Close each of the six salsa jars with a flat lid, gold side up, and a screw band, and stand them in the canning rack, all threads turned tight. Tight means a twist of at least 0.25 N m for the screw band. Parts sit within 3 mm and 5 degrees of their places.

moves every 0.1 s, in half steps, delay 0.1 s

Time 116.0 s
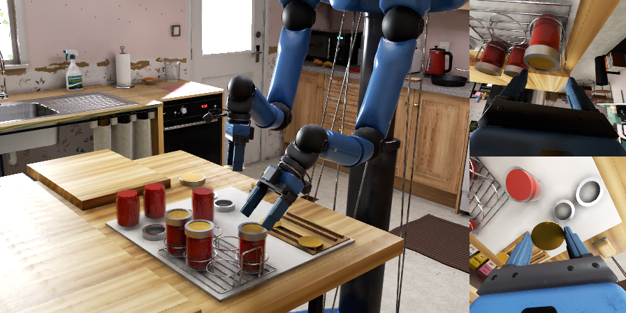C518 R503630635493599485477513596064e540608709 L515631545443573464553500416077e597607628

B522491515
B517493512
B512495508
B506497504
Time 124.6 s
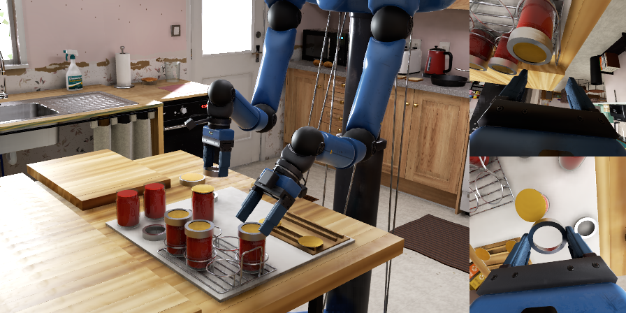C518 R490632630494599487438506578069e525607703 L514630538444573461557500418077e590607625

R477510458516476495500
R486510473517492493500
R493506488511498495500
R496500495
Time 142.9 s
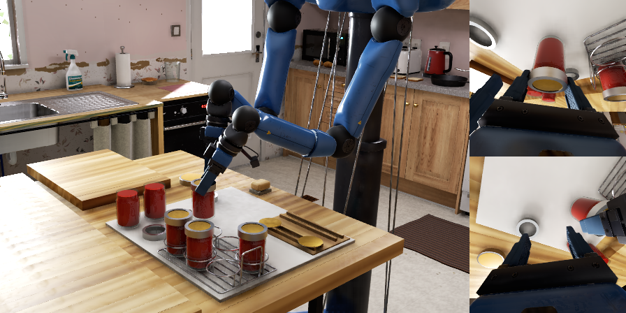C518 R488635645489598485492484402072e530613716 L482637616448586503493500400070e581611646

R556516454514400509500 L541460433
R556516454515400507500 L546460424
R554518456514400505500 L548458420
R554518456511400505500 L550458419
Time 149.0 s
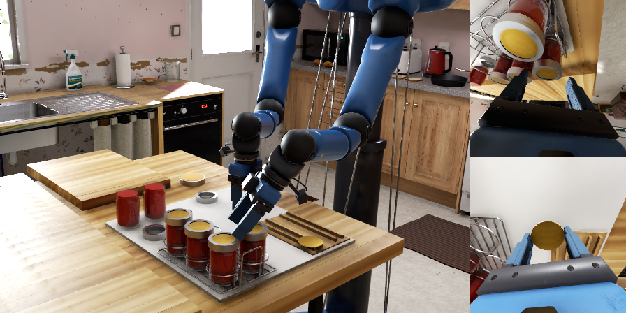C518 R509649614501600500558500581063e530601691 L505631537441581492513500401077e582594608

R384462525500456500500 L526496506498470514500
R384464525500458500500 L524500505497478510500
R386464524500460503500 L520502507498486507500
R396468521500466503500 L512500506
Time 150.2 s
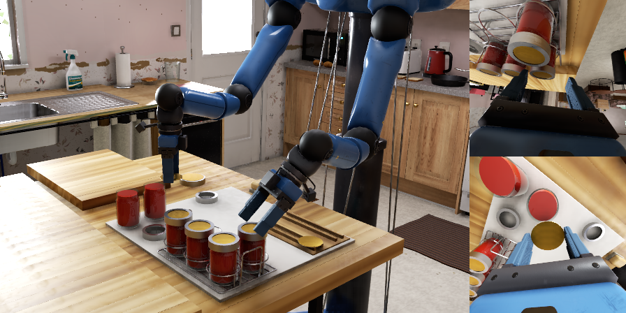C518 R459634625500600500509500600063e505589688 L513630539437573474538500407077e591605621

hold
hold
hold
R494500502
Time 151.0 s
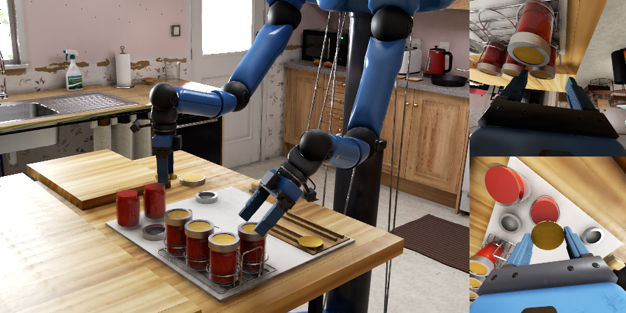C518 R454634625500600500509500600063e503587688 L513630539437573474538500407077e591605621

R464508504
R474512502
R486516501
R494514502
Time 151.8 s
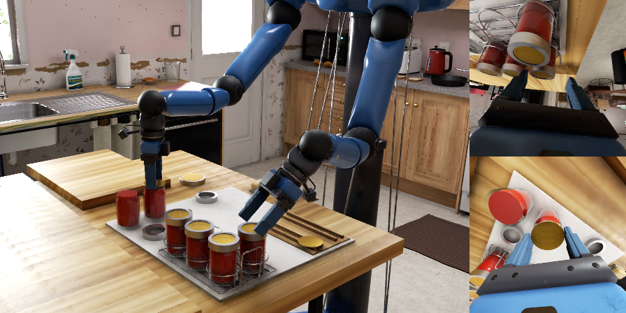C518 R447639626500600500509500600063e498582687 L513630539437573474538500407077e591605621

hold
hold
hold
R501494502
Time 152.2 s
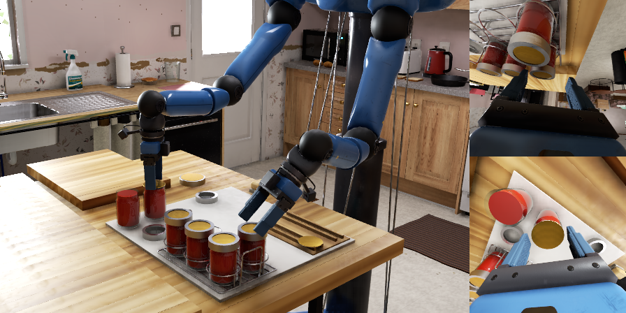C518 R447639626500600500509500600073e498582687 L513630539437573474538500407077e591605620

R502488503
R511480512498502501500
R525476524497502502507
R545484541495500504500
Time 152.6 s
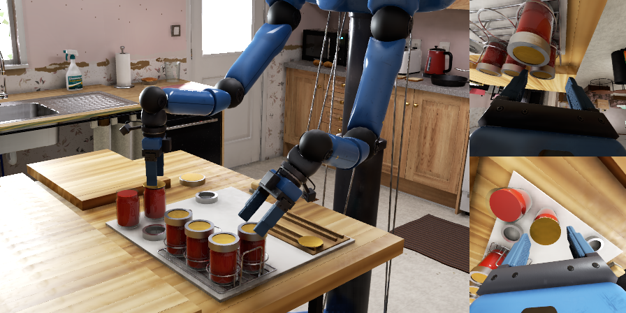C518 R448635627499600499509501600073e499584688 L513630539437573474538500407077e591605620

R561494557494502505500
R571504567492502506500
R580510576492502506500
R586522581494504505500
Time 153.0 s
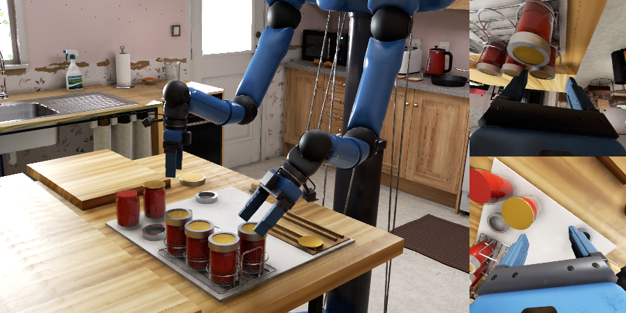C518 R464635642494600493511508599080e515605705 L513630539437573474538500407077e591605620

R585536579497504502500
R575550572502502499500
R556562553505502496500
R536566533507502492500
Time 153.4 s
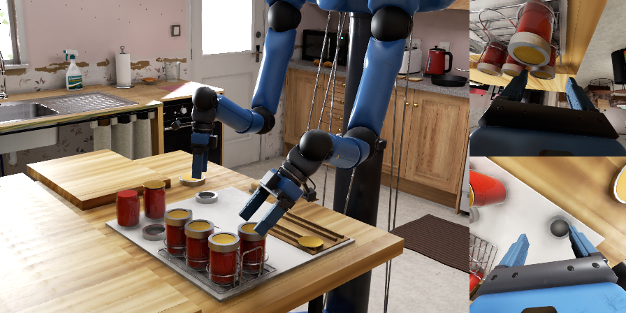C518 R479643656493599492513509599080e526613718 L513630539437573474538500407077e591605620

R519556519510502490500
R507540510513500491500
R502522503508500494500
R503508500503500498500
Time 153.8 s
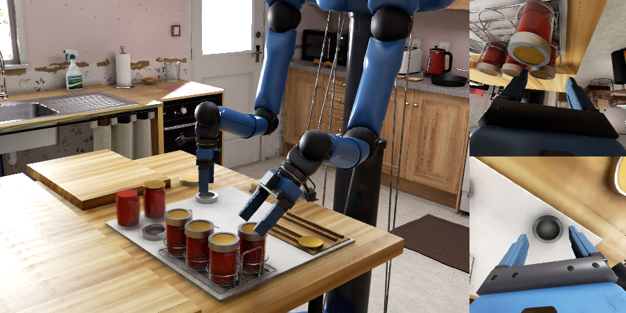C518 R482654660499600499514501599080e530615722 L513630539437573474538500407077e591605621

hold
R501500502
hold
hold
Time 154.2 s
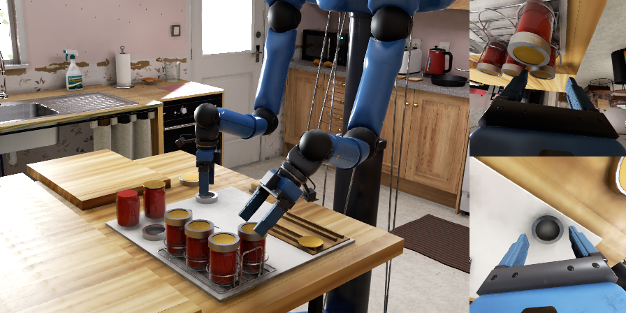C518 R483655660500600500514500599080e529615722 L513630539437573474538500407077e591605620

R500510500
R500520500
R501526502
R501528502
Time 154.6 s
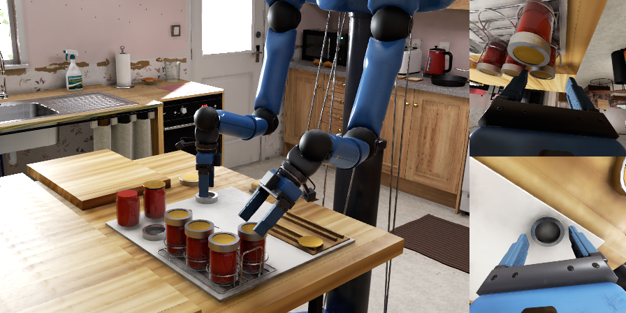C518 R483658660500600500514500599080e530615722 L513630539437573474538500407077e591605621

R500524500
R500518500
R500510500
R500504500500500500483
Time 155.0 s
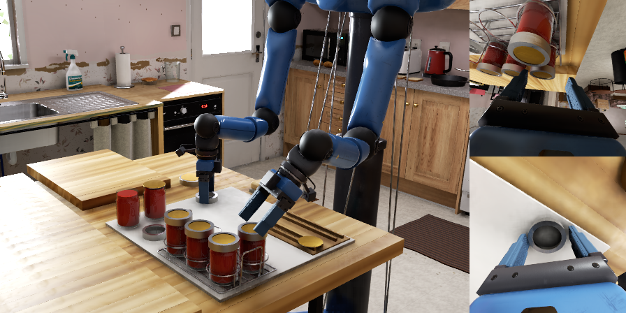C518 R483663660500600500514500599080e530615723 L513630539437573474538500407077e591605621

R500502500
hold
hold
hold
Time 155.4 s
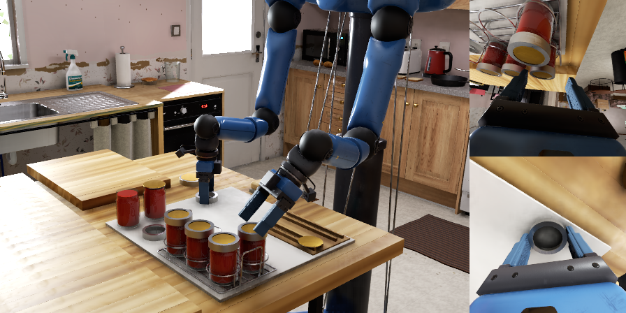C518 R483663660500600500514500599070e530615723 L513630539437573474538500407077e591605620

hold
R500498500
R500492500
R499482498
R496458495497492502500
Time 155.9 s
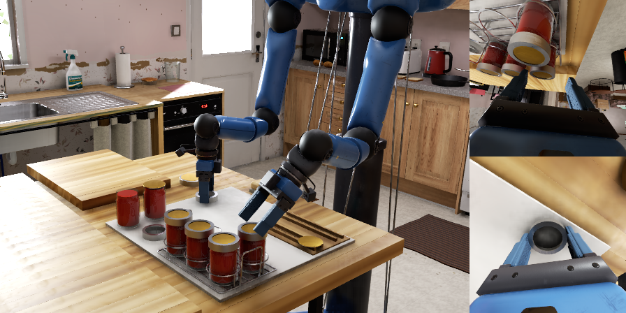C518 R483662660500600500514500599069e530615723 L513630539437573474538500407077e591605620

R489434488495482504500
R469420471496468505500
R450416452498456504500
R434428437500450503500
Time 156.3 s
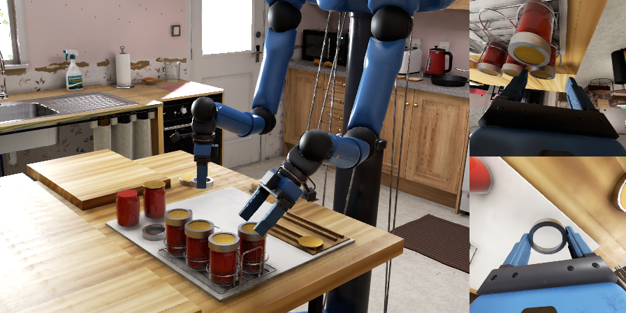C518 R476645654497600496490503599069e524612716 L513630539437573474538500407077e591605621

R423440425501448502500
R418452421503448500500
R419460423504450499500
R428470431504460499500
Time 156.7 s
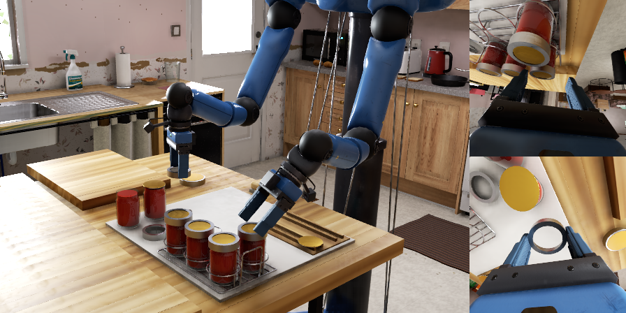C518 R461635639498600498457501590069e512602702 L513630539437573474538500407077e591605621

R440482442502472499500
R459498461502484499500
R477508479
R490508493
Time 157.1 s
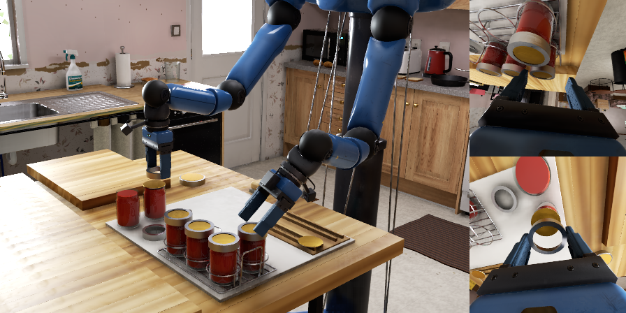C518 R449632628500600501441500580069e500586689 L513630539437573474538500407077e591605621

R496504498
R500502500
hold
hold
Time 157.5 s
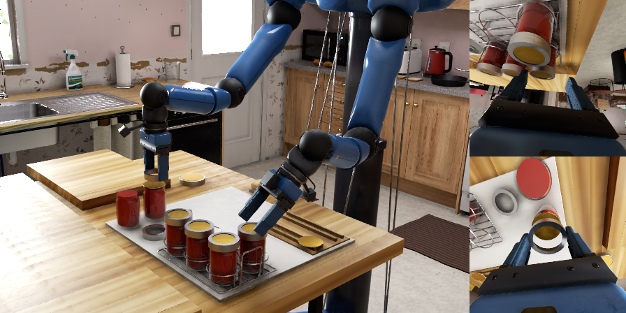C518 R448633627500600500441500581069e499584688 L513630539437573474538500407077e591605621

hold
R496502498
R494504495
R494506495
R495508496
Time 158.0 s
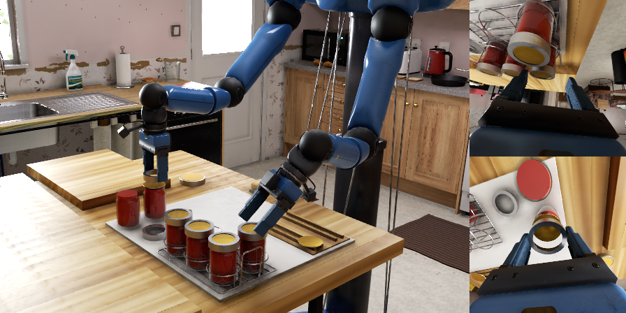C518 R448634626500600500441500581069e499583687 L513630539437573474538500407077e591605621

R496514498
R497518500
R500514500
R500510500
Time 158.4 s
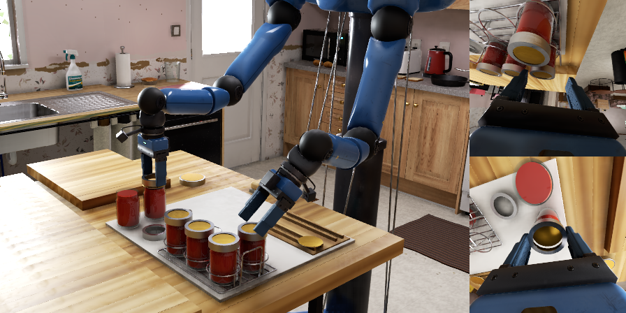C518 R447637626500600500441500581069e498582687 L513630539437573474538500407077e591605620

R500506500
R500504500
hold
hold
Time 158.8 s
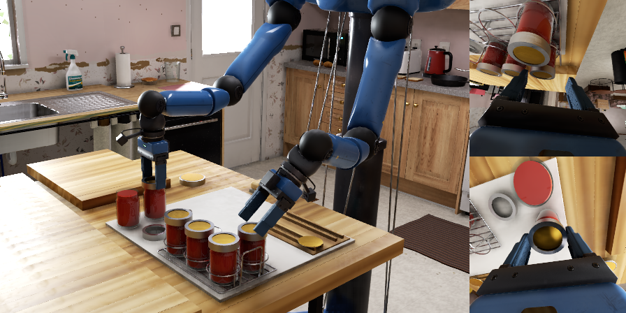C518 R447639626500600500441500581069e498582687 L513630539437573474538500407077e591605620

hold
R501502502
R501506502500504500500
R500508500500518500500
R500506500500538500500
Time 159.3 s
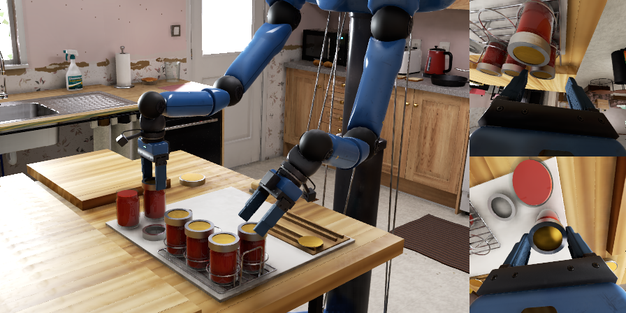C518 R447640626500600500442500581069e498582687 L513630539437573474538500407077e591605620

R500506500500570500500
R500506500500598500500
R500506500500608500500
R500506500500612500500
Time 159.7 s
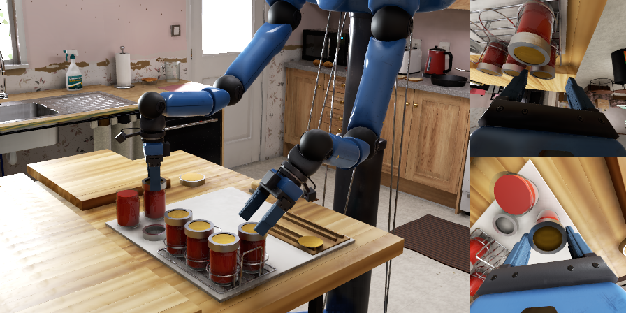C518 R447640626500600500488500599069e498582687 L513630539437573474538500407077e591605621

R500506500500612500500
R500506500500612500500
R500506500500614500500
R500506500500614500500
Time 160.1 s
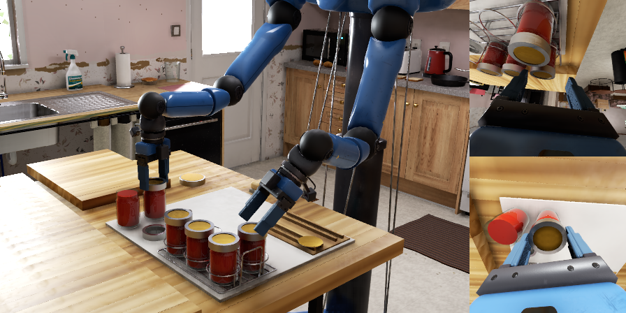C518 R447640626500600500566500575069e498582687 L513630539437573474538500407077e591605621

R500506500500612500500
R500506500500612500500
R500506500500612500500
R500506500500612500500
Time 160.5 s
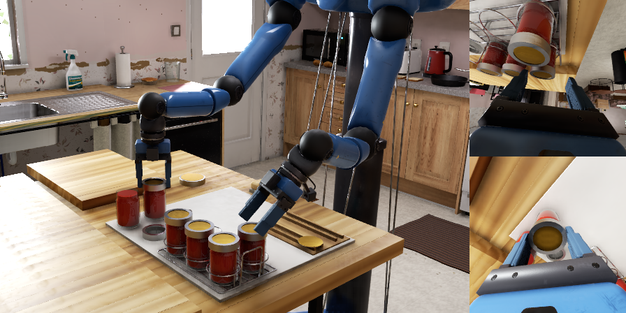C518 R447640626500600500600500499069e498582687 L513630539437573474538500407077e591605621

R500506500500614500500
R500506500500612500500
R500506500500612500500
R500506500500614500500
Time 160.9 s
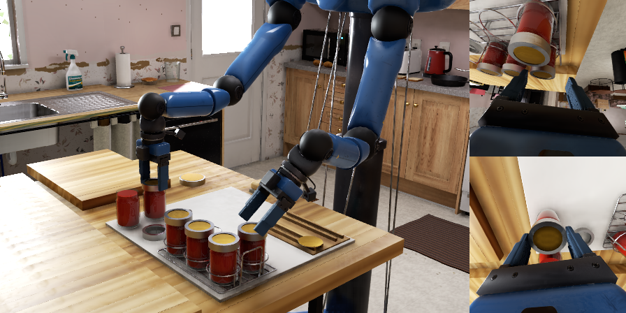C518 R447640626500600500566500424069e498582687 L513630539437573474538500407077e591605621

R500506500500614500500
R500506500500612500500
R500506500500612500500
R500506500500612500500
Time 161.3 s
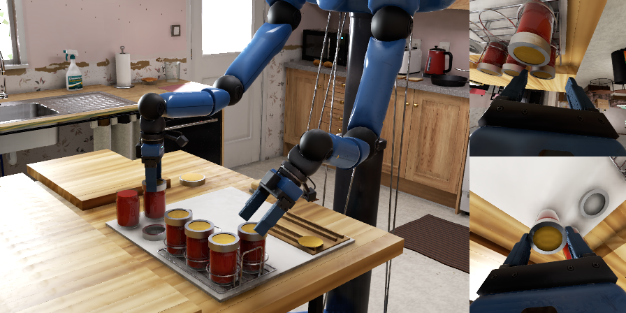C518 R447641626500600500486500401069e498582687 L513630539437573474538500407077e591605621

R500506500500612500500
R500506500500612500500
R500506500500612500500
R500506500500612500500
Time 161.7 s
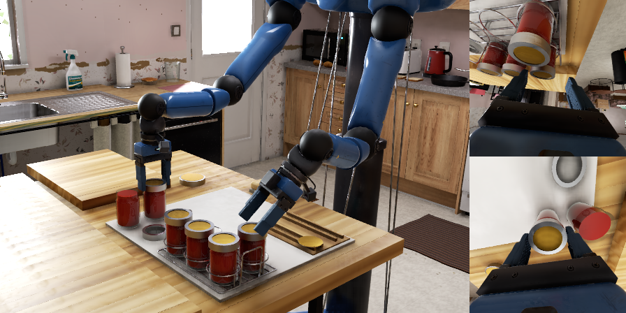C518 R447641626500600500416500445069e498582687 L513630539437573474538500407077e591605621

R500506500500610500500
R500506500500604500500
R500506500500576500500
R500506500500546500514
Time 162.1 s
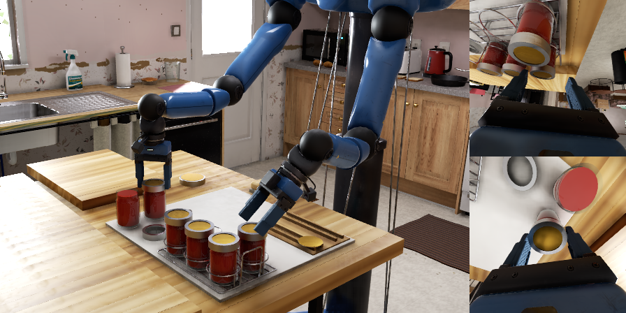C518 R447641626500600500403500524069e498582687 L513630539437573474538500407077e591605621

R500506500500522500500
R500506500500508500500
hold
R500502500
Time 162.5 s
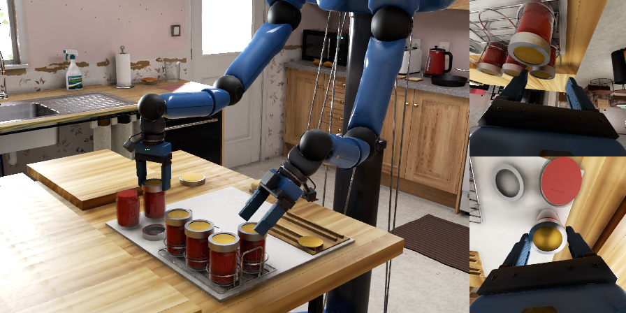C518 R447641626500600500410500544078e498582687 L513630539437573474538500407077e591605621

hold
R503496500 L500498503
R503488500500494500500 L498498507
R500480500500484500500 L492500516
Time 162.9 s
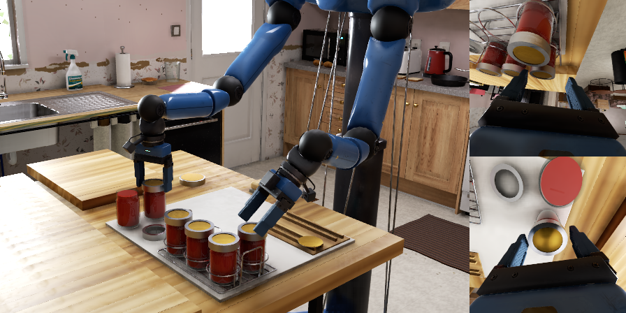C518 R447642626500600500410500544083e498582687 L513630539437573474538500407077e591605621

R498476501500464500500 L478500541500504500500
R498480501500442500500 L461500565500508503500
R500486500500420500500 L447500590500516503500
R500492500500404500500 L437502608500524503500
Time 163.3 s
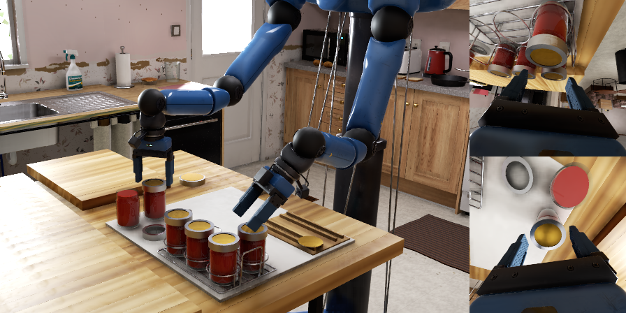C518 R447637626500600500402500518083e498582687 L508630547436573476535500406077e590607625

R501496502500396500500 L434500613500528503500
R501498502500394500500 L433502615500528503500
R500500500500396500500 L435504614500528503500
R500500500500394500500 L435506614501528504500
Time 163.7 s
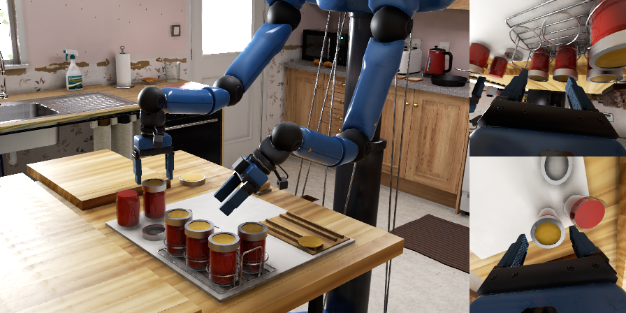C518 R447636626500600500417500445083e498582687 L494631572431572489516500401077e588610633

R500500500500394500500 L435506614501528504500
R500500500500394500500 L435508614501528504500
R500498500500394500500 L436512613501528504500
R501498502500396500500 L438516609501526504500
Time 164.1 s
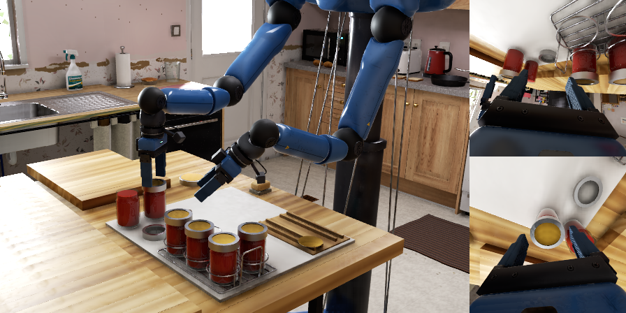C518 R447636626500600500483500401083e498582687 L479633597428570504495500400077e585611640

R501500502502394499500 L446522596501518502500
R500500500502394499500 L457524576501510502500
R500498500500394500500 L472524550501506502500
R500500500500394500500 L486524525
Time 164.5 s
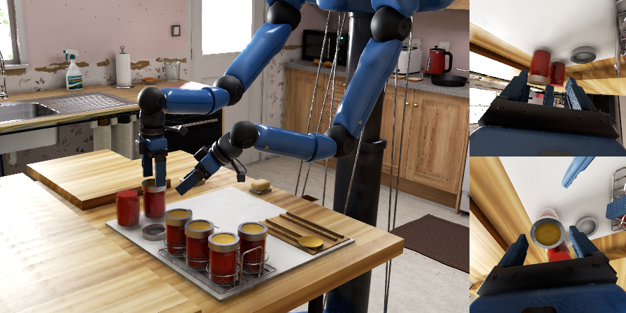C518 R447636626500600500559500419083e498582687 L467637618428568514481500402077e580610644

R502500499500396500500 L494516509
R502498499500396500500 L500506503
R501500502500394500500 L500502500
R501500502500394500500 L500500500
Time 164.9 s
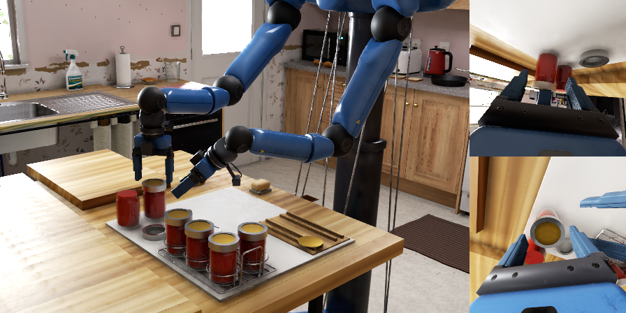C518 R447636626500600500599500487083e498582687 L465641622428568515480501402077e580610645

R500498500500394500500
R500498500500396500500
R500500500500396500500
R500500500500394500500
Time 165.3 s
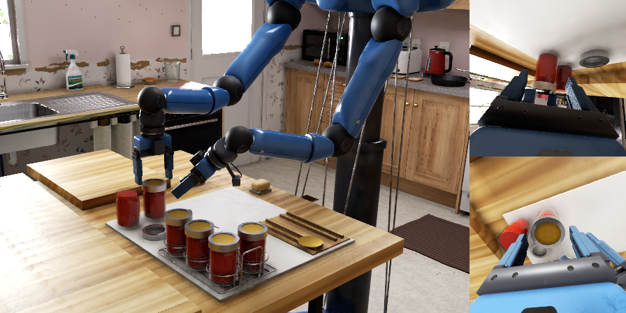C518 R447636626500600500578500563083e498582687 L465641622428568515480501402077e580610645

R500498500500398500500
R501498502500408500500
R501500502500436500500
R500500500500464500500
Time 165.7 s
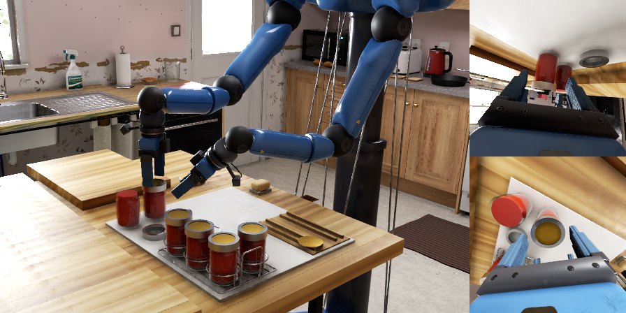C518 R447636626500600500513500599083e498582687 L465641622428568515480501402077e580610645

R500500500500484500500
hold
hold
hold
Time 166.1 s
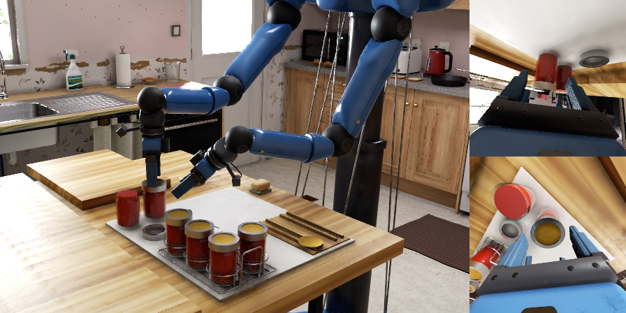C518 R447636626500600500496500600083e498582687 L465641622428568515480501402077e580610645

R500504500
R500510500
R500512500
R500510500500500500477
hold
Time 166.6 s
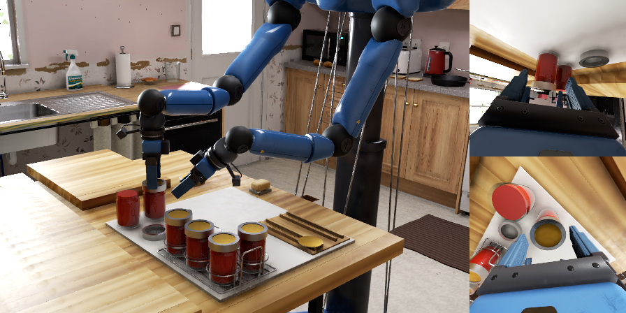C518 R447638626500600500496500600083e498582687 L465641622428568515480501402077e580610645

R501500502
hold
hold
R500500500500500500500
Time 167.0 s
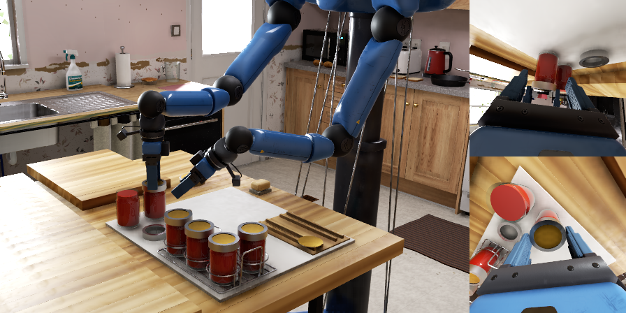C518 R447639626500600500496500600069e498582687 L465641622428568515480501402077e580610645

R500500500500504500500
R500502500500518500500
R500504500500538500500
R500506500500568500500
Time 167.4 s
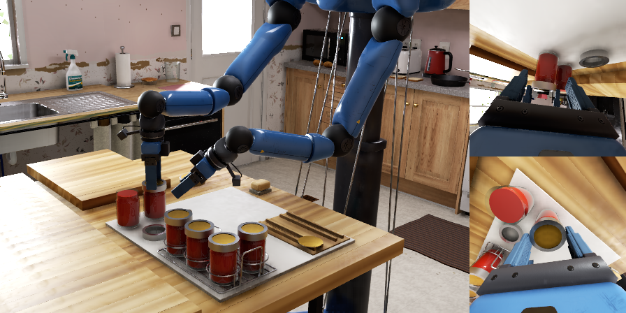C518 R447639626500600500506500600069e498582687 L465641622428568515480501402077e580610645

R500506500500596500500
R500506500500608500500
R500506500500610500500
R500506500500610500500
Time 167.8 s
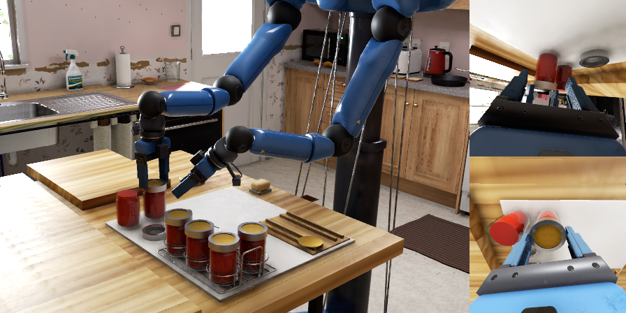C518 R447639626500600500570500571069e498582687 L465641622428568515480501402077e580610645

R500506500500610500500 L497502500
R500506500500610500500 L491510501
R500506500500612500500 L481518504
R500506500500612500500 L463534507
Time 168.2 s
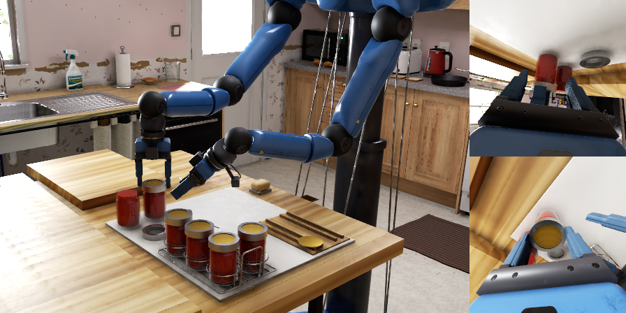C518 R447639626500600500600500495069e498582687 L464642622428568515480501402077e579610645

R500506500500610500500 L445542510
R500506500500610500500 L439538512
R500506500500610500500 L442528512
R500506500502608499500 L454516511498500501500
